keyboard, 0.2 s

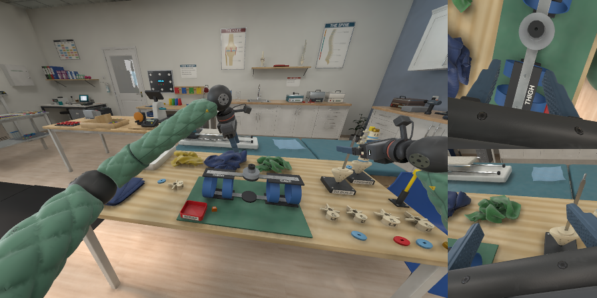R 498 221 522, -5 29 95, 98 -17 10, 110. L 52 245 591, 33 93 15, -12 20 -97, 56. Base. Camera 536, 0 41 91, 100 0 0

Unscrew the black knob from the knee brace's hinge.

L> d24 f13 s2 k2 e5 j5
